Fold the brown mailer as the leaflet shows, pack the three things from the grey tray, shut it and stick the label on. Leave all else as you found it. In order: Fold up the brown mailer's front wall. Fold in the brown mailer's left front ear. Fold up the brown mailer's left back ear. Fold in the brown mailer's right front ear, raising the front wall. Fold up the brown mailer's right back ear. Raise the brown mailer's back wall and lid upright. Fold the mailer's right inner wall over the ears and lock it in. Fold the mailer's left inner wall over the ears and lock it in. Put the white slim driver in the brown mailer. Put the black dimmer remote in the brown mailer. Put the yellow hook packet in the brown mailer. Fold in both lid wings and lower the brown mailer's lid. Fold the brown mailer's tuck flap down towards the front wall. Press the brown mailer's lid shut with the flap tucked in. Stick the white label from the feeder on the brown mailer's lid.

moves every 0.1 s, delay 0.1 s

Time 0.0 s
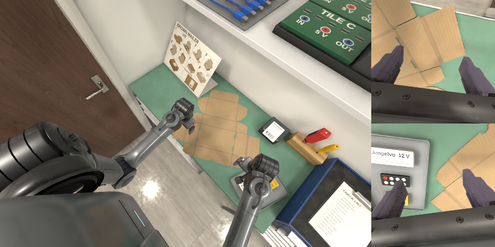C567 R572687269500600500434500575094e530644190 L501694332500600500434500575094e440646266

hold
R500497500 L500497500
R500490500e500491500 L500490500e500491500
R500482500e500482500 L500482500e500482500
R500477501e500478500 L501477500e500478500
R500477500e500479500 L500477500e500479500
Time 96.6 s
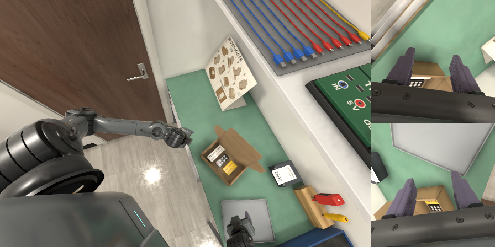C567 R566700220534591526418542461059e575610129 L508699318530591530550458576059e405625309

R536492530498493501500 L535485530498513504500
R538491533497492502500 L536486531497516505500
R541490535497491502500e510511533 L543487532497515504500
R541490536497491502500e513507537 L549490532499508503500
R539492535497491502500e513505539 L550496519500502501497
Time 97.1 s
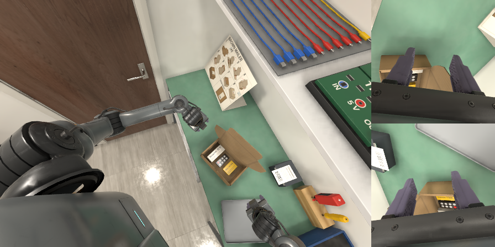C567 R584696236528592527423539449059e577616140 L526693333530593519569465563059e428632310

R534493534497492502500 L547504494
R531494535498494501500 L538508479
R530495540499496501500 L520505484
R520498545500499500497
R497504547500500500500
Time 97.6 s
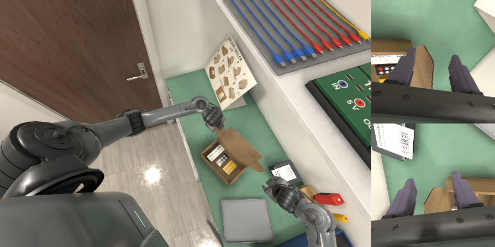C567 R605692259522594527429534438059e583618162 L548694332529594519570466562056e449632311

R480508537500500500461 L498501497500500500464
R479506519 L498502491
R483503502500500499460 L496501486500500500460
R484500491500500500468 L491500484500500500472
R485500487 L486500486
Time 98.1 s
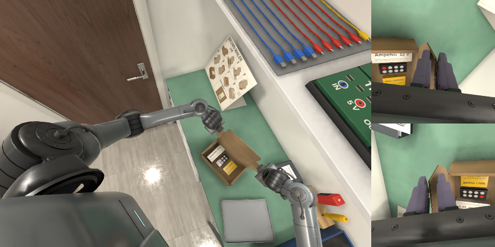C567 R597694271522594526429534438011e580621176 L546694329529594519570465562009e448633309

R487500488 L487500488
R489500491 L489501490
L494501495
R499499499
hold
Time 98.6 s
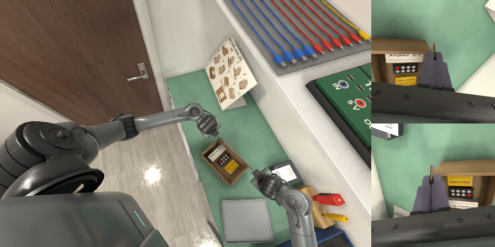C567 R592694266522594527429534438005e579622171 L541694324529594519570466562002e442634307

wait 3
R501499500
hold
hold
R498501497502511503500 L498502497497489498500
R494503495505523507500 L495504493493477496500
R488506494507533509500 L494505489491468494500
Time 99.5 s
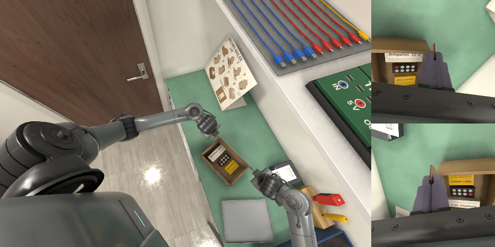C567 R592694266522594526425534444005e578623170 L541694323529594518566467568002e442636305

R485506496509540510500 L495505486489460492500
R481506499510544510500 L497505482488456491500
R479506501511547510500 L499505480489454490500
R479505505511548510500 L502505479489453489500
R479505508511546510500 L505504480489453489500
